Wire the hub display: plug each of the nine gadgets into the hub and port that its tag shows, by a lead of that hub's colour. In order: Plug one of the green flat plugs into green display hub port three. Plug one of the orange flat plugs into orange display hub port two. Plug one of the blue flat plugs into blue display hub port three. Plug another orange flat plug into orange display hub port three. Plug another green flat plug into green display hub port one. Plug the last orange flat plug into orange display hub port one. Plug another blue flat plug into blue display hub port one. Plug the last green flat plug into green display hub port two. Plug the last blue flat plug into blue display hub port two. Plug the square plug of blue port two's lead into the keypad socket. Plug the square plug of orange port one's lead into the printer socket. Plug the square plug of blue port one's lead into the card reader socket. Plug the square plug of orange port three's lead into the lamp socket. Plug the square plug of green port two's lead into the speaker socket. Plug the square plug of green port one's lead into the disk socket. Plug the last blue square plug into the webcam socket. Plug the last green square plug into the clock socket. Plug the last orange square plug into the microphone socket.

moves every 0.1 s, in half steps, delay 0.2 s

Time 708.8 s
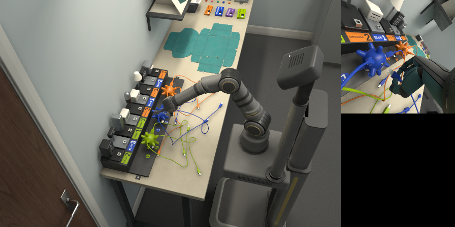C550 R476842540506600502501498600006t515525591i515550592m506538554e542754505

R533500525 B509512500
R533500525 B508512500
R530500525 B508511500
R528498522t501505498i501497499 B508510500
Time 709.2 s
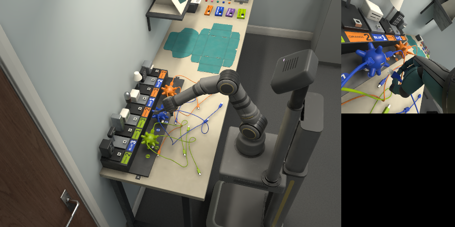C550 R476842540506600502501498600006t515525591i515550592m506538554e540752501

R525498521 B507509500
R522500521 B506509500
R520498518 B506508500
R519500516 B505507500
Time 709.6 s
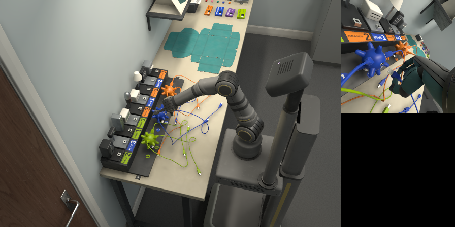C550 R476842540506600502501498600006t515526591i516550592m506538554e538751497

R516500515 B504506500
R515500511 B503505500
R511498509 B503504500
R509500509 B502503500
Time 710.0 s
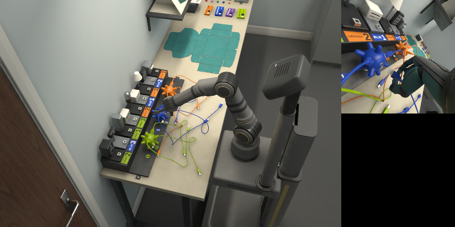C550 R476842540506600502501498600006t515526591i516550592m506538554e537750495

hold
R505500504
hold
hold
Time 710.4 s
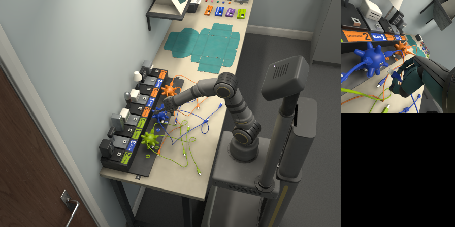C550 R476842540506600502501498600006t515526591i516550592m506538554e536750494

hold
R498502501501500502500
R491508504503504510500
R483516507505508521500
R482518506505510524500
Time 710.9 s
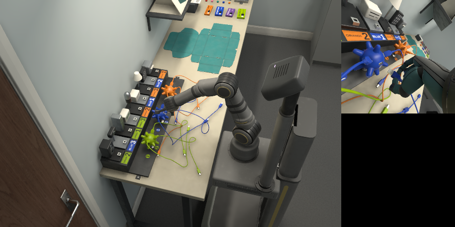C550 R477842541506600502501498600006t515526591i516550592m506538554e537750494

R486516505504508519500
hold
hold
Rt499504499i500495498
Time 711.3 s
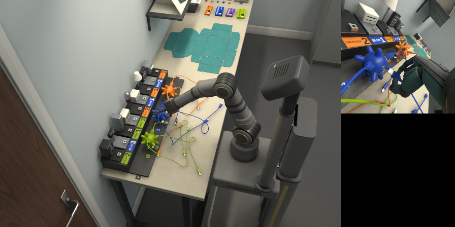C550 R474845541495600505506496600006t515526591i516550592m506538554e536750494

hold
hold
hold
hold
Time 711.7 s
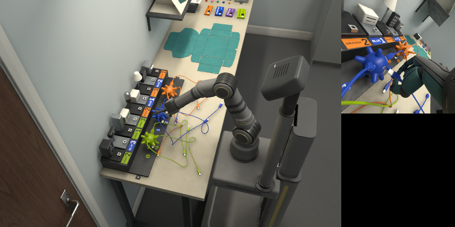C550 R474845542494600505506495600006t514526591i515550592m506538554e535750494

R492502503
R486506505
R484508505
R488510504
R490508503
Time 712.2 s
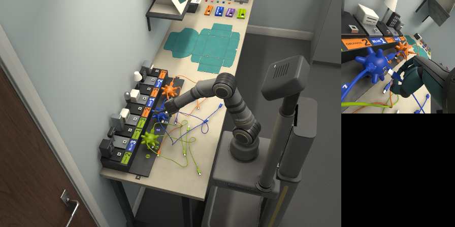C550 R473846542494600505506495600006t514526591i515550592m506538554e535751494

hold
R495504504
R498504504500502497500
R499502506499508491500
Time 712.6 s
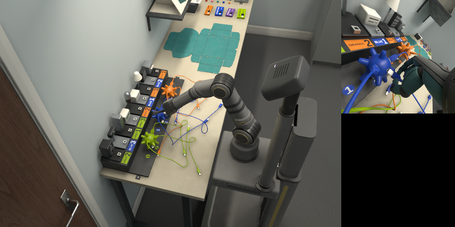C550 R471847542494600505506495600006t514526591i515550592m506538554e533752495

R499502506496516481500
R498498504494520472500
R496496501493522463500
R494494499495520459500
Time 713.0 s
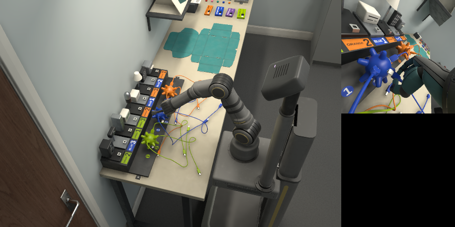C550 R471847543498600505510496599006t514526591i515550592m506538554e531753496

R494494499495518456500t501505498
R494494499495514459500t502506498i501494497
R494494499496512461500t502507497m500500499
R496494501496510464500t502508497i502493496
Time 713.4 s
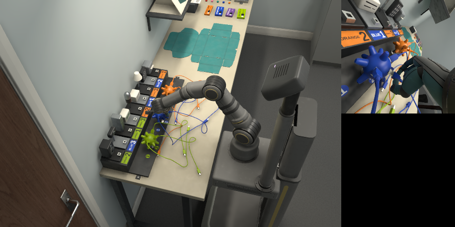C550 R471847543518598501520495598006t513526591i515550592m506538554e524759499

R494496502497508462500i502492496
R494496502499506464500t502509496i502491495
R493496500500506466500
R493496500498508470500
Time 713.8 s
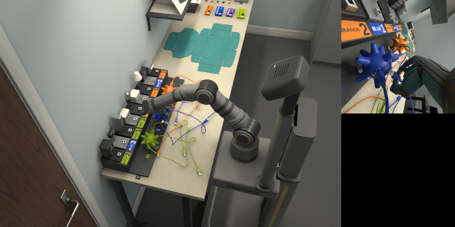C550 R471845542538592497524493597006t513526591i516550592m506538553e516766501

R493496500494510475500
R493498500492512479500
R493498500491512481500
R494498502495508484500
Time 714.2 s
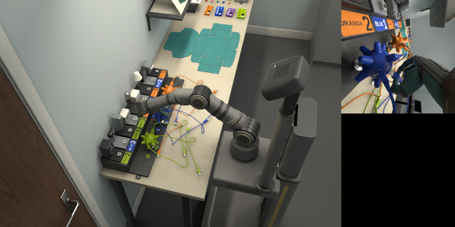C550 R471844542554584494527490596005t513526591i516550592m506537553e510774501

R494498499498502487500
R494498499498498494500
R494498499496494501500
R496498501495492506500
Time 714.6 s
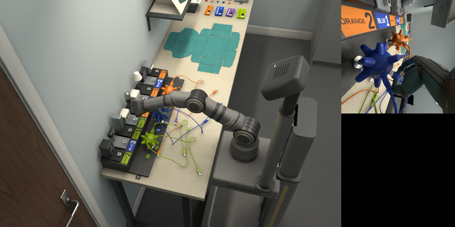C550 R470844542561578488531491595005t514526590i516550592m506537553e506781502

R496498501494492509500
hold
hold
hold
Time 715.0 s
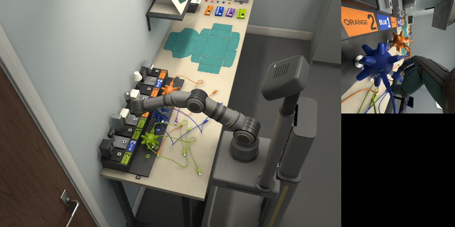C550 R469843542560579488528493596005t514526591i516550592m506537553e507780502

R498502501498500501500
hold
hold
hold
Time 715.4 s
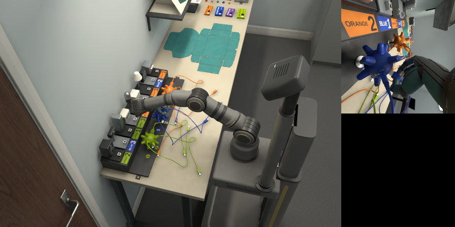C550 R469843542559580488527495596005t514526591i516550592m506537553e508779502

hold
hold
hold
hold
